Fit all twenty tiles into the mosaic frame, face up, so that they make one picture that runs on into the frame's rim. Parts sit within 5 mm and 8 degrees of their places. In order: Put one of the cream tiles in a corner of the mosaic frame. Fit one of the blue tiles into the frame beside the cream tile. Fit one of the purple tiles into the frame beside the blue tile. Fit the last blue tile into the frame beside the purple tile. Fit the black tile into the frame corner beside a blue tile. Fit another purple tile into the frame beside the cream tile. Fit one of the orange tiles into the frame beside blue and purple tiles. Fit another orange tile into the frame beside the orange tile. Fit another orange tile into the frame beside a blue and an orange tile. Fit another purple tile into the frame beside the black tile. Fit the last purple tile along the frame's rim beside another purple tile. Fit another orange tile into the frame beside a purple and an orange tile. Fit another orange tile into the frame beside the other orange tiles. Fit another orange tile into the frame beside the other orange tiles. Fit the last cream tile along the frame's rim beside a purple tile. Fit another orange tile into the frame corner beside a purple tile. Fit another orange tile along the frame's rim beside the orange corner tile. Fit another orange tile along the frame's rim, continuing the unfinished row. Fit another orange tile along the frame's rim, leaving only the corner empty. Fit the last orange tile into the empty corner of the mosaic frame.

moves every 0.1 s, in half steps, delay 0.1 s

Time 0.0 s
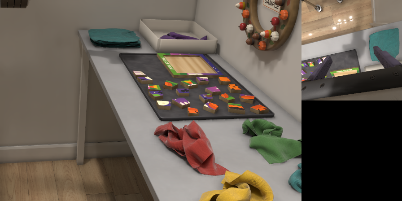C524 R452594722500600500473500596110e367563721

hold
B504498500
B513493500
B527486500
B540479500
B550474500
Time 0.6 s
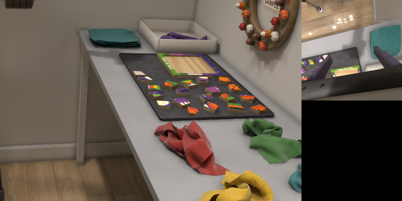C524 R459594721500600500473500596110e372563720

B555470501
B557469501
B555471500
B549475500
B539480500
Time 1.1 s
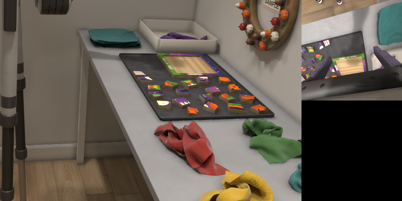C524 R490594714500600500473500596110e402563714

B527486501
B513493500
hold
hold
hold
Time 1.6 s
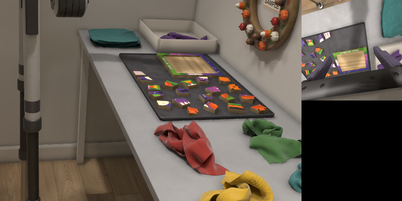C524 R500594712500600500473500596110e416563711

hold
hold
hold
R505512479500502500460
R511526454501504499460
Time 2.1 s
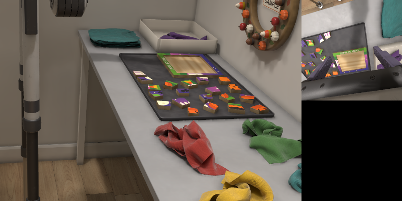C524 R500594712500600500473500596110e415563711

R518542426501504499460
R521552409500506500500
R525560395499506501460
R528562389500508500466e546504511
R528562386500506500500e555500512
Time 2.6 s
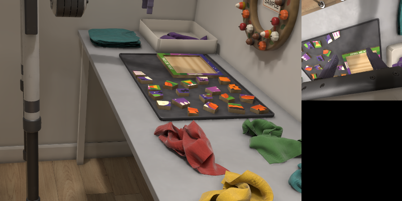C524 R505606691500600501477499597070e420566713

R526562388499506499500e566500509
R526564388497506500500
R528564389497508500500
R528562386500508500500
R528562386500508500500
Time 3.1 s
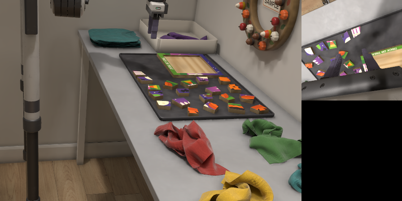C524 R512622663499600500483500599054e438566716

R526562388499506499500
R526564388499506499500
R526562388499506499500
R528562386500508500500
R526562388500508500500
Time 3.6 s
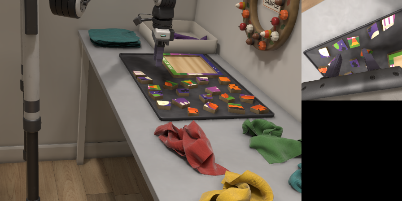C524 R519638635500600501489499599054e469568711

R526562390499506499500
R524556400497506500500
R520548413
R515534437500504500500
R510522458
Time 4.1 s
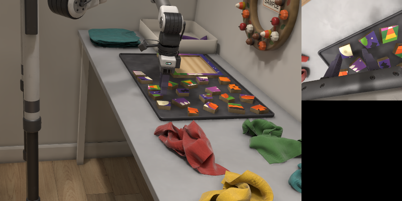C524 R525652610499600501494499600054e499575695

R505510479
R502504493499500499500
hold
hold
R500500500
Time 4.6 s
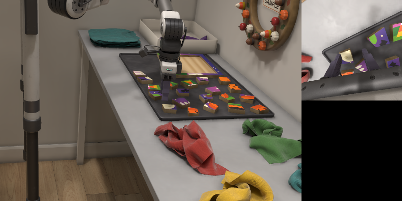C524 R526655606500600501495499600054e505577691

R507504493
R520510481500502500500
R529514473
R528514474501502501500
R519510482
R509504492
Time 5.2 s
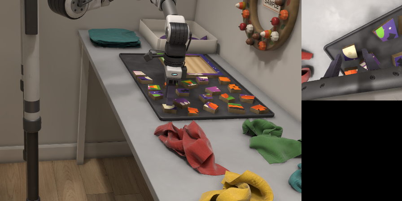C524 R531657602499600501496499600054e509579686

hold
hold
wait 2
R500510500499502499500
R500522500
R500526500
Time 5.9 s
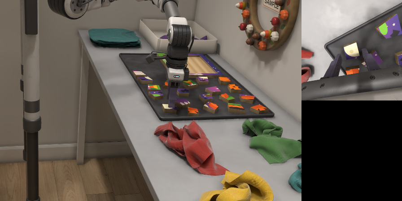C524 R532658601500600501496499600054e510579685

R500520500
R500512500
hold
hold
hold
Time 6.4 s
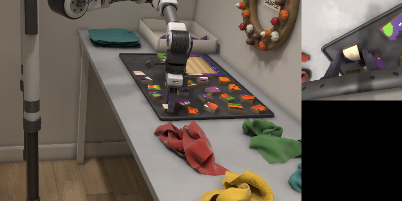C524 R532662601500600500497500600054e510582685

R500500500500500500479
hold
hold
hold
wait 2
R500486500500500500492
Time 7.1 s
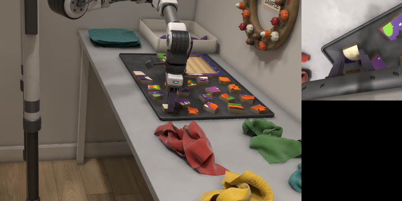C524 R532662601500600500497500600039e510582685

R500464500
R504454513500494500500
R509460538500484500500
R519472570500472500500
R527480598500460500500
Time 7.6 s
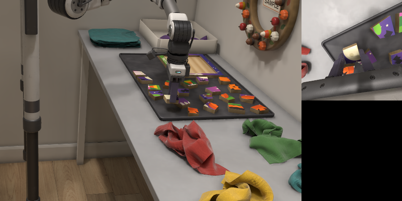C524 R533654606500600500490500599039e508577688

R532484618500452500500
R533486628500450500500e416494565
R534488633501450499500e416498560
R535488634503450500500e424494547
R534490635501450501500
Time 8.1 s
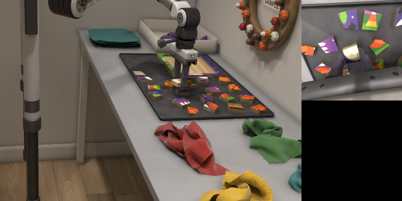C524 R541651636500600500451500587039e488575704

R534492633500450500500
R534494633501450499500
R534496633501450499500
R533498634501450499500
R533500634500450500500
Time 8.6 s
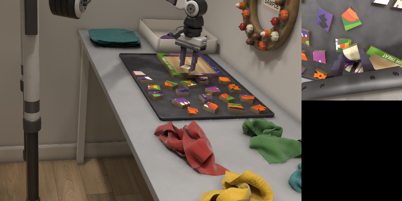C524 R549649670500600500418499558039e473574711

R534502633500450500500
R535504631501450499500
R534506633501450499500
R534508633501450499500
R534510633501450499500
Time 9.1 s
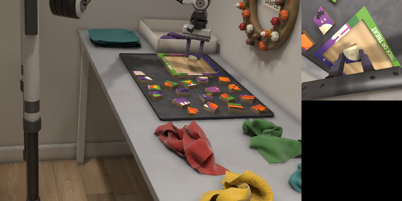C524 R557650703499600500401499517039e470576713

R535512631501450499500
R534512624501454499500
R530512611501460499500
R524512587503470500500
R518514560503480500500
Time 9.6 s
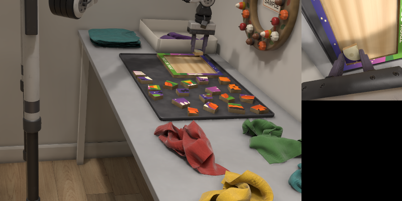C524 R565653734500600500403500477039e478582710

R513512534503490500500
R505508514
hold
hold
hold
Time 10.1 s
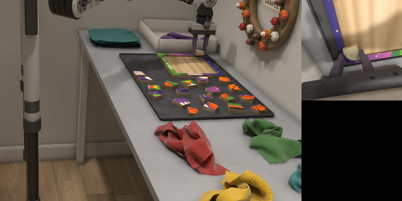C524 R567655741500600501404500471039e484585707

R497506500499502499500
R494514500
R494524500
R499526501499502501500
R501522504
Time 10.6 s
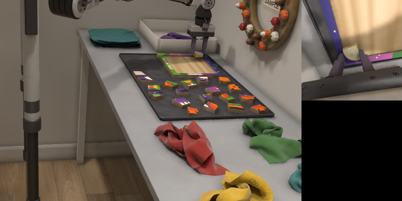C524 R566658741500600500404500472039e483586708

R505516506
R504510504
R501504501501500499500
hold
hold
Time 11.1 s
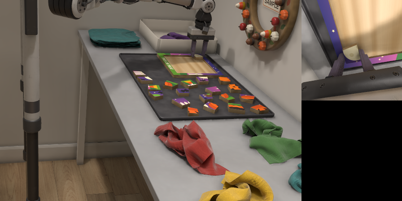C524 R566661742500600500404500472039e485588707

R500500500500500500510
R500500500500500500509
hold
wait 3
R500498500
R500486500
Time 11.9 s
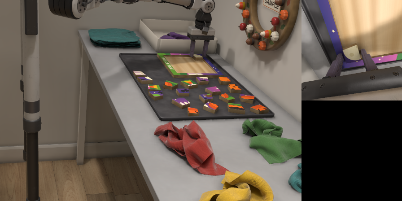C524 R566661742500600500404500473048e485588707

R499474496499502501500
R486472480499512501500
R470480457500526500500
R451484431500540500500
R438482410500550500500
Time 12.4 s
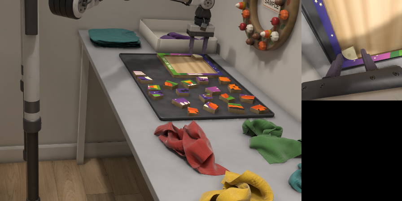C524 R564656738499600500402499481048e480585709

R428484397499556501500
R424486393499558501500
R423488391499560501500
R421492390499558501500
R421496390499558501500
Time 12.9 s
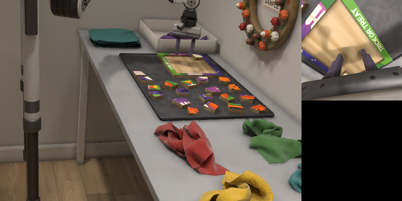C524 R546652713500600501404500527048e459577716

R423500389499558501500
R423504389499558501500
R423508389499558501500
R421512390499558501500
R423516391499558501500
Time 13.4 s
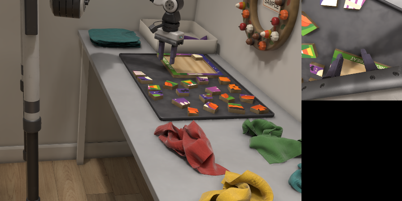C524 R527652685500600501429499570048e446573717

R431516400499552501500e491510503
R440516416499542501500
R457514439499530501500
R472514458499518501500
R485508478499508501500
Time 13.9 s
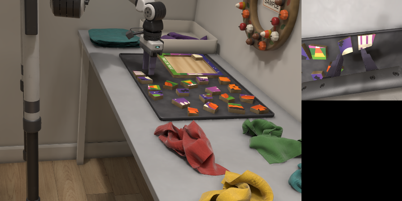C524 R511656662500600501462499593048e444574717

R495504491
hold
hold
R503512497
R503524494
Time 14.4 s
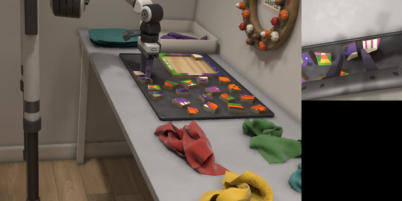C524 R509657660499600500465500594048e445575717

R503528494
R500522497
R500512500
hold
hold
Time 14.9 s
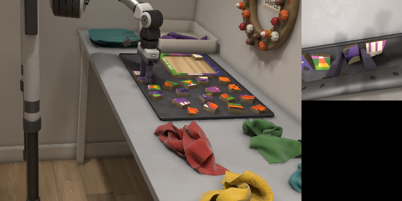C524 R509662659499600500465500594048e447578718

hold
R500500500500500500482
hold
hold
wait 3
R500486500
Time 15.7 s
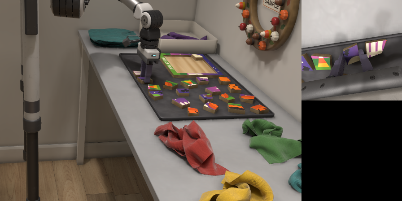C524 R509662659499600500465500594036e447578718

R500464500500500500492
R510452510500494500500
R525458526500482500500
R544470549500468500500
R559478568500454500500
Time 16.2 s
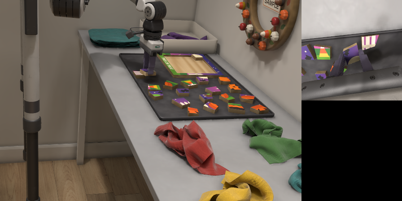C524 R513654662499600500458500591036e446574717

R570482583500446500500
R576484590501444499500
R580488595501444499500
R580490595501444499500
R582494593501444499500
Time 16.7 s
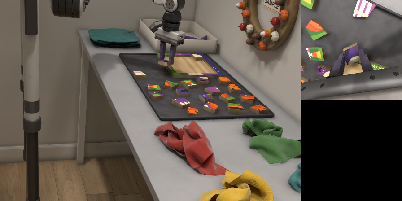C524 R531650684499600500422499562036e449573717

R582498593501444499500
R580504595501444499500
R580508595501444499500
R579512593501444499500
R581516592501444499500
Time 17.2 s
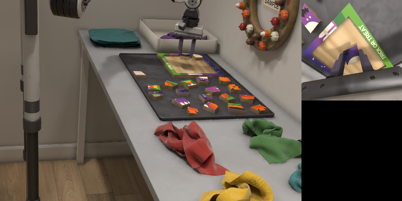C524 R551650708499600499402499517036e462575715

R576516587501448499500
R568516579501454499500
R553518563501464499500
R537520545503478500500
R522516526503488500500
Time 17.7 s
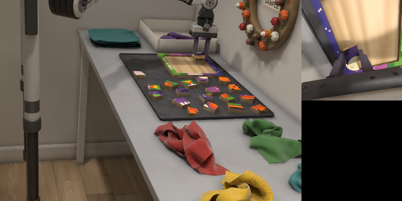C524 R567654727500600499402499478036e480582709

R511508512
hold
hold
hold
R497504500
R496508501500498503500
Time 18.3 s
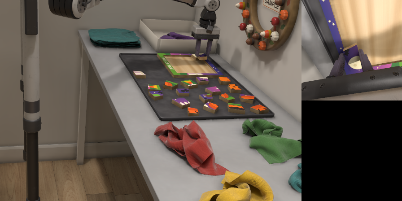C524 R569656729500600500403500475036e484584707

R497516503
R500522500
R503524506
R504516510
R503508509
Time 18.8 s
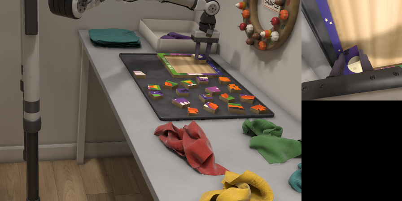C524 R569660730498600500403498474036e485586707

R501504501
hold
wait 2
R500500500500500500522
hold
hold
